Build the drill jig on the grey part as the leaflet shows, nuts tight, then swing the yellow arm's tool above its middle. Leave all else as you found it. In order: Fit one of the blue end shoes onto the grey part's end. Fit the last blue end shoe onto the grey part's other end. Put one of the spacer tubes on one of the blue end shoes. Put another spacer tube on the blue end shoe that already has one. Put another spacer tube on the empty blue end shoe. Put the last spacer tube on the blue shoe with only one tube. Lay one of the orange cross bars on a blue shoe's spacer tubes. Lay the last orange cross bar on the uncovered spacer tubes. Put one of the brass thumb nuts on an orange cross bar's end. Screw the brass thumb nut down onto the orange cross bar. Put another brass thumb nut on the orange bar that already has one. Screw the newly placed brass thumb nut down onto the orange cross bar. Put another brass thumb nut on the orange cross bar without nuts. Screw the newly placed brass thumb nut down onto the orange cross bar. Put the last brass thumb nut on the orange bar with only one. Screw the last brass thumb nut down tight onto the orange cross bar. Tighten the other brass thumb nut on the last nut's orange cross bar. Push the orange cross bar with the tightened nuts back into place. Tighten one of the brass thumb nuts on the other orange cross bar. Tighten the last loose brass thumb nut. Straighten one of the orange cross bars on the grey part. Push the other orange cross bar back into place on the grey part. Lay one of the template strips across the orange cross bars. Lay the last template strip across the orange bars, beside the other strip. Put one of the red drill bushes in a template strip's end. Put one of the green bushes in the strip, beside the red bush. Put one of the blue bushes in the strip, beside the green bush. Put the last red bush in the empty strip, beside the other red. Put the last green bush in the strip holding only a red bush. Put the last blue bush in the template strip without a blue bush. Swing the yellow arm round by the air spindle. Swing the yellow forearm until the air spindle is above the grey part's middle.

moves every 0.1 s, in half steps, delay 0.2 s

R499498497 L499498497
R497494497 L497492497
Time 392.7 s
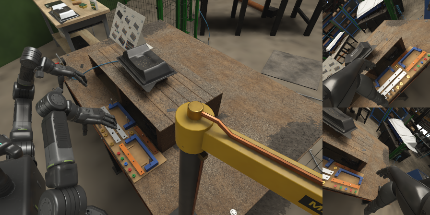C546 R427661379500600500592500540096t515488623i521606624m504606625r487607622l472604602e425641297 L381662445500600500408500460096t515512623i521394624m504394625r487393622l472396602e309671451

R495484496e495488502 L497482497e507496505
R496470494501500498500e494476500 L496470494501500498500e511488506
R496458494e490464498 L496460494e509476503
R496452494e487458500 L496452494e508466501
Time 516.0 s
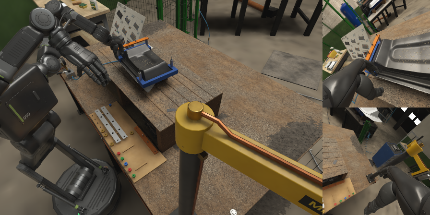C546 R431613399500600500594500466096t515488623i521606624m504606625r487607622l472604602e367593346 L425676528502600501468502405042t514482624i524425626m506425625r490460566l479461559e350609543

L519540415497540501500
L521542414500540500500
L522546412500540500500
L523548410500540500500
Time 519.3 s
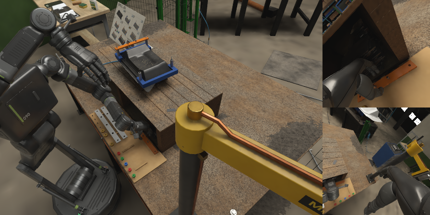C546 R431613399499600500594500466096t515488623i521606624m504606625r487607622l472604602e367593346 L460762439501600501418501442041t515482624i524425625m506426625r490460566l479461559e394710490

L497530501497500501500t501481495i499510498m500509497l501499497
L498522499t500506501i501497501m500497501r500500501l500500501
Li501494501
Lt499515503
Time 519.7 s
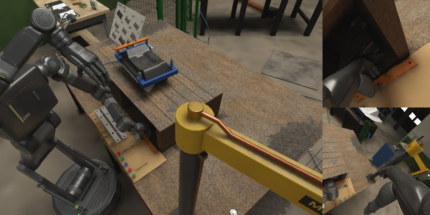C546 R432613399499600500594500466096t515488623i521606624m504606625r487607622l472604602e367593346 L460768440500600500418500442015t516464621i523435624m506435623r490460563l479460557e393711489

Lt499514502m500495501r500500501
Lt500504501
Lt500500501m500497501
L500500500t500498500
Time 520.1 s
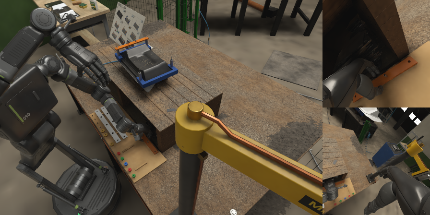C546 R431613399499600500594500466096t515488623i521606624m504606625r487607622l472604602e367593346 L460768439500600500418500442038t515480624i524428625m506428625r490460566l478461559e393711489

L500502500
L498504499
L498506499m500499500
L500506500
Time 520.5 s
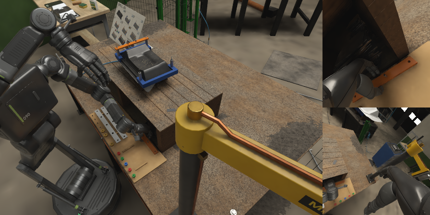C546 R431613399499600500594500466096t515488623i521606624m504606625r487607622l472604602e367593346 L460768439500600500418500442037t515479624i524428625m506427626r490460566l478461559e392711489

L498498499500500500500
hold
L500498500m500500499
hold
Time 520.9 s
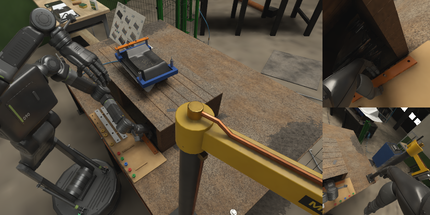C546 R431613399500600500594500466096t515488623i521606624m504606625r487607622l472604602e367593346 L459769439500600500418501442037t515479624i524428625m506426626r490460566l478461559e392712488

hold
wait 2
L500498500497502501500
L498498499
L498498499
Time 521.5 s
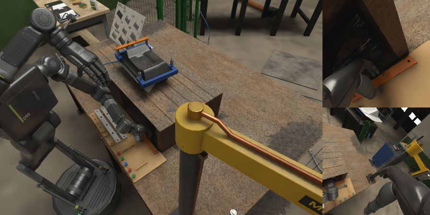C546 R431613399499600500594500466096t515488623i521606624m504606625r487607622l472604602e367593346 L460769439500600500418500442037t515479624i524428625m506428625r490460566l478461559e392711489

hold
Lm500499501
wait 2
Lt500495500i500505500m500505500
Lm500506500
Lt500495500i500505500m500506499
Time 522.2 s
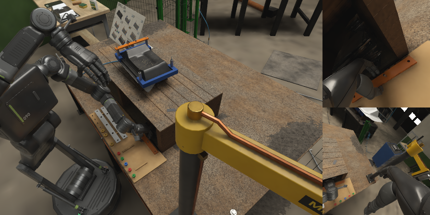C546 R431613399499600500594500466096t515488623i521606624m504606625r487607622l472604602e367593346 L460769439500600499418500443035t515478624i524429625m506428626r490460566l478461559e392711489

Lt501500500i500505500m500506500
Lt500501500i500505500m500501499
Li500505500
Lt501491498i499503499m500505498r500500499
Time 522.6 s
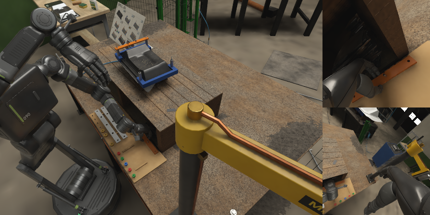C546 R432613399499600500594500466096t515488623i521606624m504606625r487607622l472604602e367593346 L460769439500600499418499443028t515476625i524435626m506433626r490460566l478461559e392711489

L496500499t502481495i499506497m500509497r500500497l501500498
Lt502475492i498510496m499511496
L498500499t502478494r500500497l501499497
Li498511497r500500497
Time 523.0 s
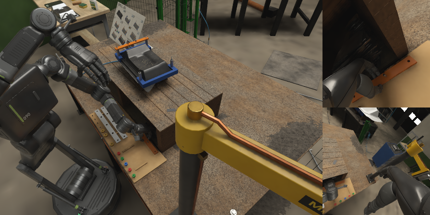C546 R431613399499600500594500466096t515488623i521606624m504606625r487607622l472604602e367593346 L460769439500600499418499443023t515473624i524436625m506436624r490460564l479461558e392711489

Lm500509497r500500497l500500498
Lr500500497l500500498
hold
Lr500499497l500499498
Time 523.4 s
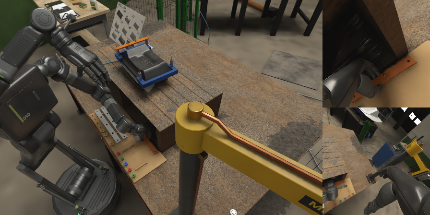C546 R431613399499600500594500466096t515488623i521606624m504606625r487607622l472604602e367593346 L460769439500600499418499443023t515473624i523436625m506436624r490460560l479460555e392711489

hold
Lr500499498l500499498
hold
L498492499
L498484499r500499499l500500499
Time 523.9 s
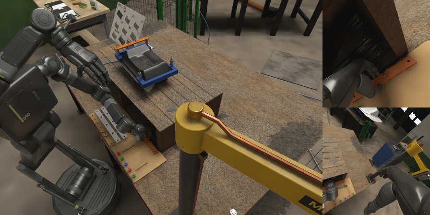C546 R431613399499600500594500466096t515488623i521606624m504606625r487607622l472604602e367593346 L460769439500600499418499443022t515473624i523436625m506436624r490459557l478459552e392711489

L500476496
L502474490t502481494i499510497m500509497r499499499
L506476472
L510484457t503479493
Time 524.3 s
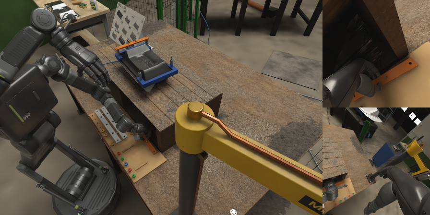C546 R432613399499600500594500466096t515488623i521606624m504606625r487607622l472604602e367593346 L460767439499600499418499443015t514469623i523439624m506438624r490458556l478459551e393711489

L513490449t504478492m499509497r500499500
L511492448
L502494449
L490496453
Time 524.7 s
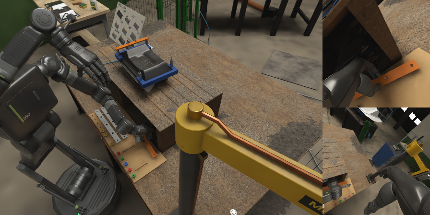C546 R431613399499600500594500466096t515488623i521606624m504606625r487607622l472604602e367593346 L462764431500600499418499443014t514469624i523440624m506439624r490457556l478459551e396711480

L475496459
L463496461
L457496461e492506480
L459496461e494506481
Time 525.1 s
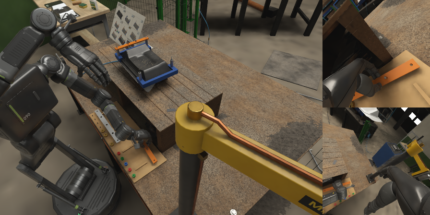C546 R432613399499600500594500466096t515488623i521606624m504606625r487607622l472604602e367593346 L460764422500600499418499443015t514469624i523440624m506439624r490457556l478459551e395712474

L459496461t505477492
L458498463
L461500466
L466502470
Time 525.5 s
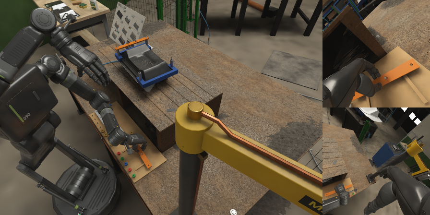C546 R432613399499600500594500466096t515488623i521606624m504606625r487607622l472604602e367593346 L451764414500600499418499443015t514469624i523440624m506439624r490457556l478459551e393714470

L477508481
L488514491
L496510499
hold
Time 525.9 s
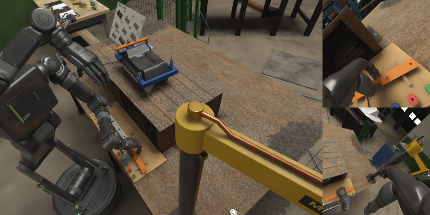C546 R431613399499600500594500466096t515488623i521606624m504606625r487607622l472604602e367593346 L446765409500600499418499443015t515469624i523440625m506439624r490457556l478459551e391715466

hold
L498498499
hold
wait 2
L498496499
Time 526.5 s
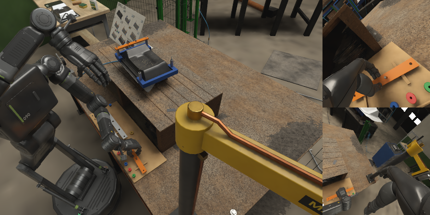C546 R432613399499600500594500466096t515488623i521606624m504606625r487607622l472604602e367594346 L446766409500600499418499443015t515469624i523440625m506439624r490457556l478459551e391715466

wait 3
Lt505478492i499508498
L497498501t502489497i499504499m500504499
Lt499500500i500500499m500501500
Lt499501500i500499500m500499500
Lt500502500i500498500m500498500
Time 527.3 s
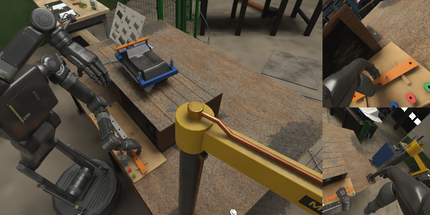C546 R431613399499600500594500466096t515488623i521606624m504606625r487607622l472604602e367593346 L446766409500600499418499443016t515469624i523439625m506439625r490457556l478459551e391715466

Lt500503500i500498500m500497500
Lt500504500i500497500m500496500
Lt500511500i500491500m500491500r500500503l500501501
Lt500512500i500491501r500502506l501502505
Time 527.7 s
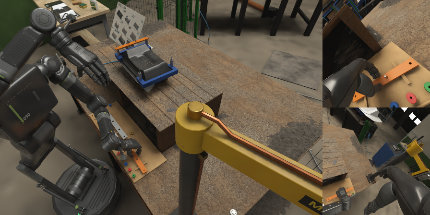C546 R431613399499600500594500466096t515488623i521606624m504606625r487607622l472604602e367593346 L446766409500600499418499443020t515471624i523437625m506436625r490457556l478459551e391715466

Lt500507500i500493501m500494501r500501504l501501504
Lt500501500r500502505
Lt500498500l500500502
Lr500502503
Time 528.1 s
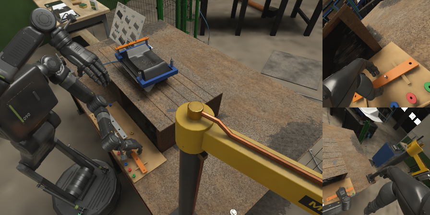C546 R431613399499600500594500466096t515488623i521606624m504606625r487607622l472604602e367593346 L446766409500600499418499443039t515482624i523428626m506428625r490458561l478460555e391715466

Lr500500502l500500502
Lr500500502
Ll501500502
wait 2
Ll500501501
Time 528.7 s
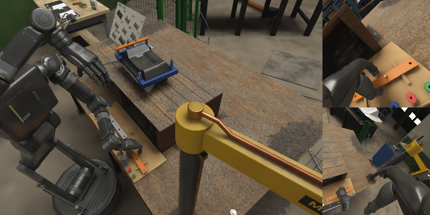C546 R431613399499600500594500466096t515488623i521606624m504606625r487607622l472604602e367593346 L446766409500600499418499443038t515480624i523427626m506427626r490460566l479460559e391715466

L498496499
L498492499
L498486499
L498482499
L498484499
hold
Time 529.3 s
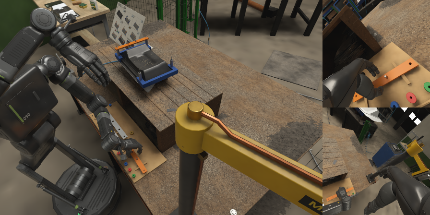C546 R431613399499600500594500466096t515488623i521606624m504606625r487607622l472604602e367593346 L446764409500600499418499443038t515480624i523427626m506427626r490460566l478461559e391715467

hold
hold
L496506500502504501500
L494516500502506501500
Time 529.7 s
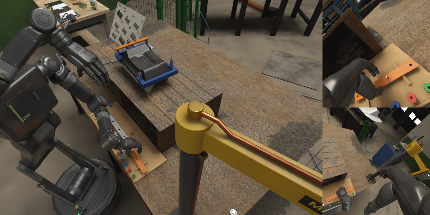C546 R431613399499600500594500466096t515488623i521606624m504606625r487607622l472604602e367593346 L446763409500600499418499443038t515480624i523427626m506427626r490460566l478461559e391715467

L494522500
L496520499
L498512499
L498504499
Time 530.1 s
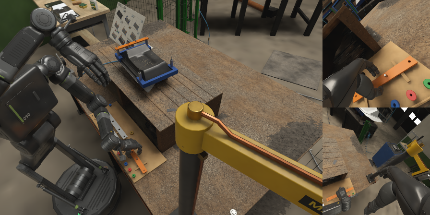C546 R431613399499600500594500466096t515488623i521606624m504606625r487607622l472604602e367593346 L445767409499600500416499445038t515480624i523427626m506427626r490460566l478461559e390715467

hold
hold
Lt500495501i500506500m500506500
Lt500495501
Lt500495500i500506500m500506500
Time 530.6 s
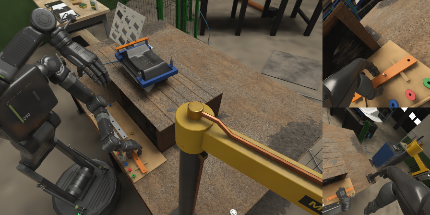C546 R431613399499600500594500466096t515488623i521606624m504606625r487607622l472604602e367593346 L445768409499600500416499445036t515479624i523429626m506428626r490460566l478461559e390716466

Lt500494500i500506500m500506500
Lt500493500i500506500m500506500
Lt500495499i500503499m500502499
Lt501486496i499506498m500506497r500500498l501499498
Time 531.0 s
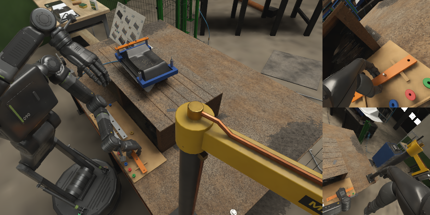C546 R431613399499600500594500466096t515488623i521606624m504606625r487607622l472604602e367593346 L445768409499600500416499445025t515475625i524435626m506435626r490460566l478461559e390716466

Lt502478492i499510496m499510495r500500497
Lt502476492i499512496m499511495r500500497l501500497
Lr500500497l501500498
Lr500500497l500500498
Lr500500497l500500498
hold
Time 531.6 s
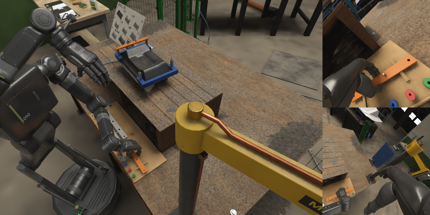C546 R431613399499600500594500466096t515488623i521606624m504606625r487607622l472604602e367593346 L445768409499600500416499445023t515473624i524436625m506435625r490460562l479461556e390716466

Lr500499497l500499498
L498490499
L498482499r500499497l500499498
L500474500
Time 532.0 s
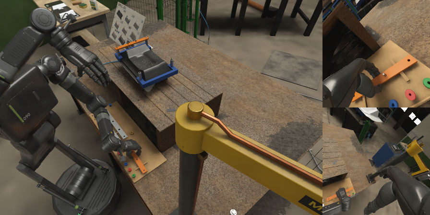C546 R431613399499600500594500466096t515488623i521606624m504606625r487607622l472604602e367593346 L445768409499600500416499445023t515473624i524436625m506435625r490459559l478460553e390716466

L499470502
L501454503500506500500i498512496r500499499l500499499
L504436506500510500500
L513414511501520498500e532478533
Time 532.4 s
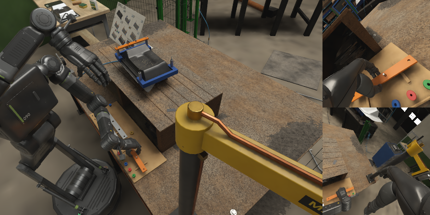C546 R431613399499600500594500466096t515488623i521606624m504606625r487607622l472604602e367593346 L445762409499600500416499446023t515473624i524436625m506435625r490459557l478459552e391715468

L517402517502530501500t503477492r499499499e539470544
L518394522502536501500e541464550
L514392520500538500500
L512388519500538500500
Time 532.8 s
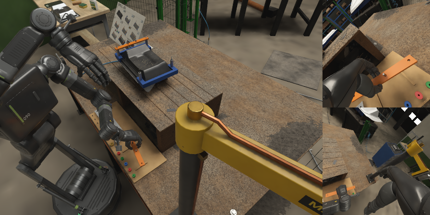C546 R431613399499600500594500466096t515488623i521606624m504606625r487607622l472604602e367593346 L449743412500600501407500463023t515473624i524436625m506435625r490458556l478458551e398709475

L510388519500536500500
L515388523500536500500
L520394531500538500500e534448545
L530402541500538500500e530446556
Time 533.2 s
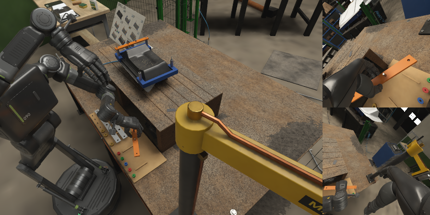C546 R431613399499600500594500466096t515488623i521606624m504606625r487607622l472604602e367593346 L452721416500600500401500488023t515473624i524436625m506435625r490458556l478458551e405702484

L538410553500538500500
L545420562499538502500
L549428569499536502500
L550432576500536500500
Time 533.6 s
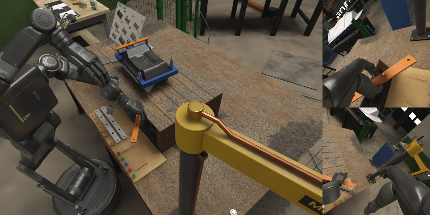C546 R432613399499600500594500466096t515488623i521606624m504606625r487607622l472604602e367594346 L459703427500600501401500515023t515473624i524436625m506435625r490458556l478458551e410691495

L547436580500536500500
L543440584498534499500
L540444587498534499500
L536446592501532498500
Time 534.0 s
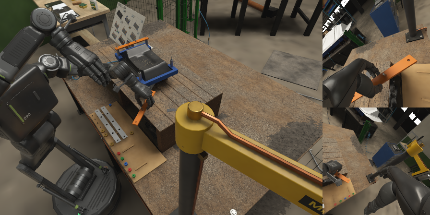C546 R432613399499600500594500466096t515488623i521606624m504606625r487607622l472604602e367593346 L470691443499600500408499539023t515473624i524436625m506435625r490458556l478458551e409682508

L531446595501530498500
L526448597500530500500
L522450596500528500500
L519452599500528500500
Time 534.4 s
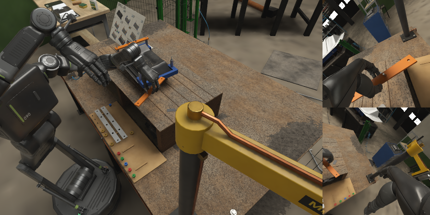C546 R432613399499600500594500466096t515488623i521606624m504606625r487607622l472604602e367593346 L477680462500600500419500559023t515473624i524436625m506435625r490458556l478458551e407674517

L515454602500528500500
L512456600500526500500
L509458602501526498500
L506462603503526499500
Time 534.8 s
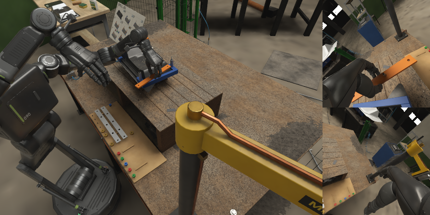C546 R432613399499600500594500466096t515488623i521606624m504606625r487607622l472604602e367594346 L481672483499600500432500573023t515473624i524436625m506435625r490458556l478458551e406666522

L506470603503524499500
L504486581500518500500
L501502556500514500500
L498506527
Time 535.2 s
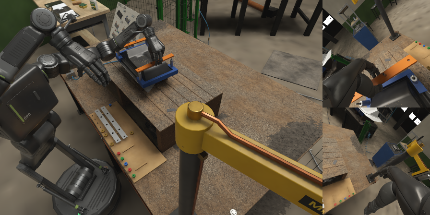C546 R432613399499600500594500466096t515488623i521606624m504606625r487607622l472604602e367594346 L483666503500600500445500583023t515473624i524436625m506435625r490458556l478458551e408659523

hold
hold
hold
hold
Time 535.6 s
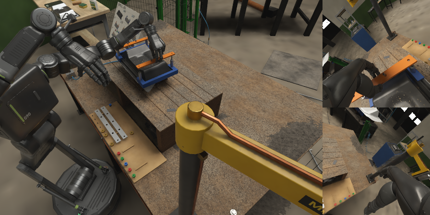C546 R432613399499600500594500466096t515488623i521606624m504606625r487607622l472604602e367594345 L483668507500600500448500585023t515473624i524436625m506435625r490458556l478458551e408658523

hold
L494496498
hold
hold
hold
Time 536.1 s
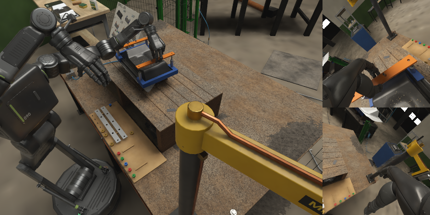C546 R432613399499600500594500466096t515488623i521606624m504606625r487607622l472604602e367594346 L483668507500600500447500585023t515473624i524436625m506435625r490458556l478458551e408658523

L497498497
L496502499500502500500
L496506499498502499500
L496508499
L496510499
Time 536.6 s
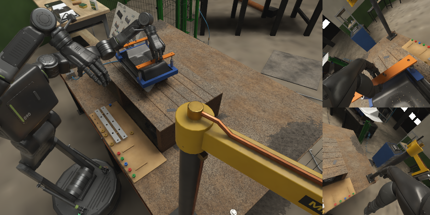C546 R432613399499600500594500466096t515488623i521606624m504606625r487607622l472604602e367594346 L483669507500600500448500586023t515473624i524436625m506435625r490458556l478458551e407659523

L496510499
L496508499501500498500
L496508499
L496508499
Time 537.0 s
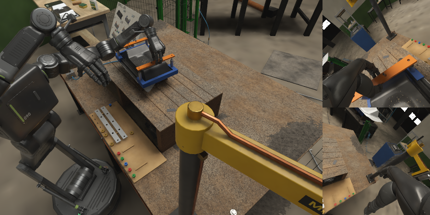C546 R432613399499600500594500466096t515488623i521606624m504606625r487607622l472604602e367594346 L483671507500600499448501586023t515473624i524436625m506436625r490458556l478458551e406660524

L496508499
L496508499
L496508499t502477493i497513496m500510496r500499500
L497508497
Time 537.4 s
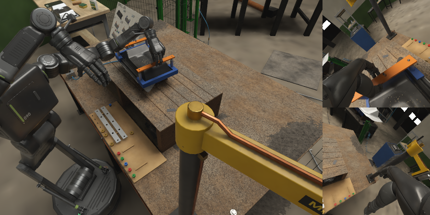C546 R432613399499600500594500466096t515488623i521606624m504606625r487607622l472604602e367594346 L483674507501600499448501586023t515473624i524436625m506436625r490458556l478458551e405662524

L497508497
L496508499
L496496499
hold
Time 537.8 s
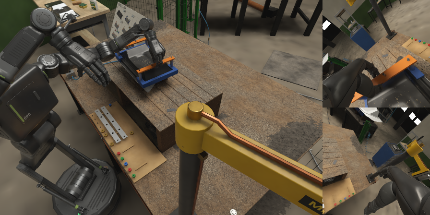C546 R431613399499600500594500466096t515488623i521606624m504606625r487607622l472604602e367594346 L483676507501600499448501586023t515473624i522436625m506436625r490457556l478458551e405663525

hold
hold
hold
hold
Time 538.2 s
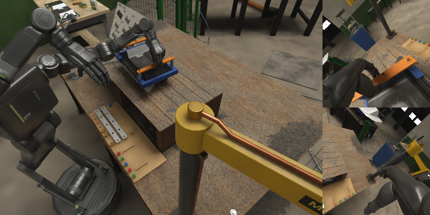C546 R432613399499600500594501466096t515488623i521606624m504606625r487607622l472604602e367594346 L483676507501600499448501586023t515473624i522436625m506436625r490457556l478458551e405662525

hold
L497496497
L498498495498500499500
hold
hold
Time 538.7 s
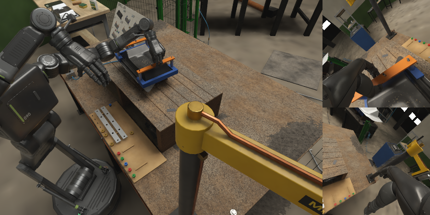C546 R432613399499600500594500466096t515488623i521606624m504606625r487607622l472604602e367594346 L483676507501600499448501586023t515473624i522436625m506436625r490457556l478458551e405663525

hold
hold
L494496500
L493498502
hold
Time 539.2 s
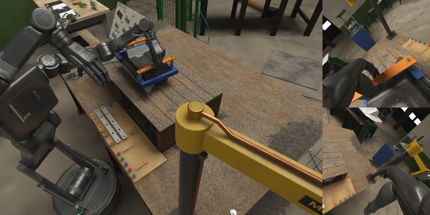C546 R432613399499600500594500466096t515488623i521606624m504606625r487607622l472604602e367594346 L483676506501600499448502586023t515473624i522436625m506436625r490457556l478458551e405663525

L495496502
L496496500
L496496499
L499496497
